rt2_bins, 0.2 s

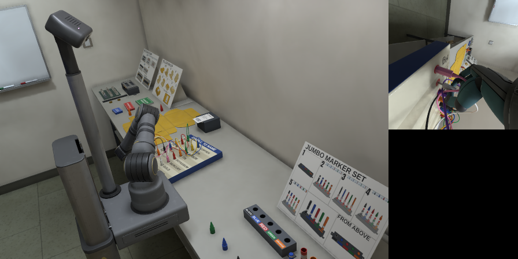R 194 522 69, 80 7 -60, -9 100 0, 2, tips 15 28 91, 15 47 93, 5 38 53. Base. Camera -123 -1073 981, 32 84 -45, 90 -42 -14

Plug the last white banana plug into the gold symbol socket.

0 128 128 123 128 134 128 254 128 128 128 128 128 128 128 128 128 128 128 128
